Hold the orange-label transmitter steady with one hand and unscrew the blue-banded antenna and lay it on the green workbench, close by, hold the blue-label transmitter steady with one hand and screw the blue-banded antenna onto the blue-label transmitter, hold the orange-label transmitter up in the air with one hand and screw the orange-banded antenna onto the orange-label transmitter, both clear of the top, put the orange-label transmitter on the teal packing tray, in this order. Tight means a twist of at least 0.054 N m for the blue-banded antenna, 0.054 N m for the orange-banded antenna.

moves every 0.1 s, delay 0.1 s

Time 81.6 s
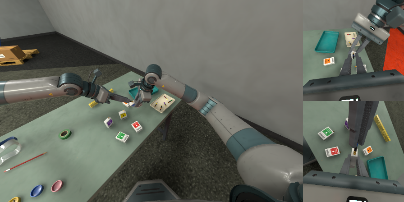C546 R474621359459590516477473593021e575599333 L466606353564568536568473431016e349550287

L502499499452448472500
L502499499451448472500
R501498499 L502499498451448472500e501508502
L501499499451448472500
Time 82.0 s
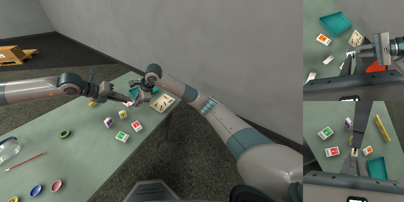C546 R474620359459590516477473593021e575599333 L466605353563568536573432499016e349552287

L501499499450447472500
L501499499451447471500e500506500
L502499499451447471500
L502499499451447472500
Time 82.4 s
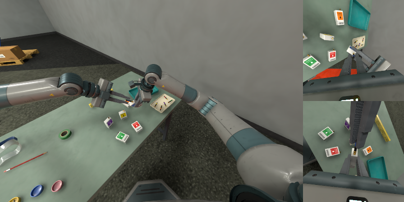C546 R474621359459590516477473593021e575599333 L466606353564568536531435570016e349555287

L502499499450447472500
L501499499450447472500
L501499499451447472500e501507501
L501499499451447472500
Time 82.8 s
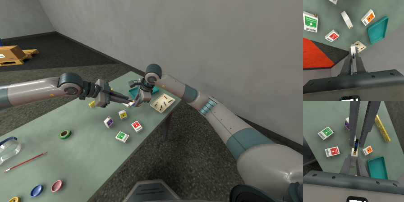C546 R474620359459590516477473593021e575599333 L466605353564568536467483593016e349557287

L501499499451447472500
L501500499451447472500e500508500
L501499499451447472500
L501499499451447472500
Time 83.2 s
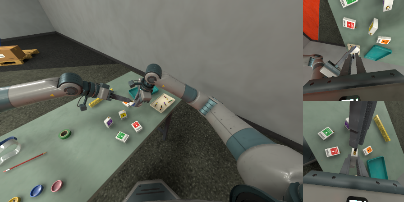C546 R474620359459590516477473593021e575599333 L466605353564568536426542552016e349559286

L502499499451447472500e502506502
L502499499451447472500
L501500499450447472500
L501500499450447472500e501507501
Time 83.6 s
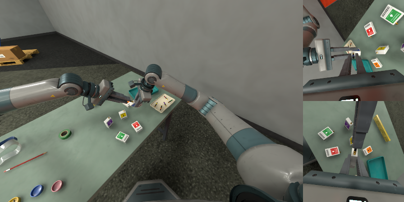C546 R474621359459590516477473593021e575599333 L466606353564568536436573476016e349561286

L501499499452448472500
L501499499463460479500
L501499499478476487484
hold
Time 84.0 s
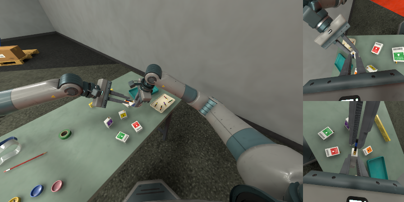C546 R474621359459590516477473593021e575599333 L466606353564568536487556418016e349564286

hold
hold
L501499499501501501500
L501499499512513507500
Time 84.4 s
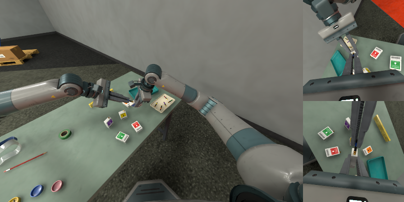C546 R474621359459590517477472593021e575599333 L466606353564568536498549413006e349564286

L502499499527529515500e501496502
L502499499539542522500
L502499499546549526500
L501499498548551527500e501491502
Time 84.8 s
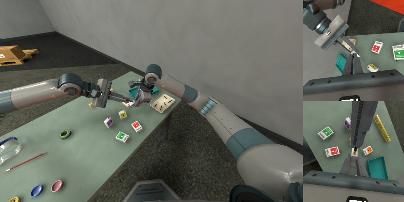C546 R474621359459590516477473593021e575599333 L466606353564568536471564429006e349563286

L501499498549552528500
L501499498550553528500
L501499498550553528500
L501500498549553528500e501493502
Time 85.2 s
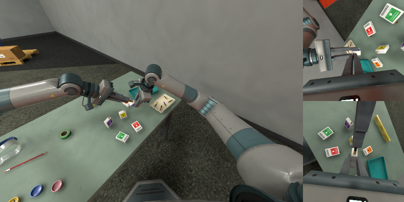C546 R474621359459590516477473593021e575599333 L466605353564568536428569498006e349561286

L501500499549553529500
L501500499549553529500
L501500498549553529500
L501500498549553528500e502492503
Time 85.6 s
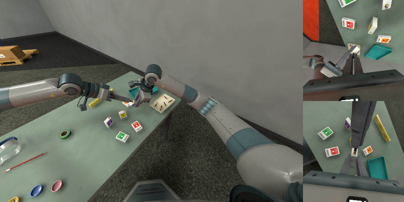C546 R474621359459590516477473593021e575599333 L466606353564568536433527569006e349559286

L501500498550553529500
L501499499550553529500
L501499499550552529500
L501499499549552529500e501491503
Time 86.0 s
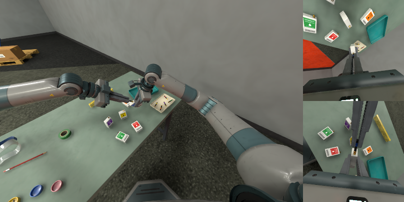C546 R474620359459590517477473593021e575599333 L466605353564568536484466593006e349556286

L500500499549552529500
L500500499550553529500
L500499499550553529500
L501499499550553529500e501492502
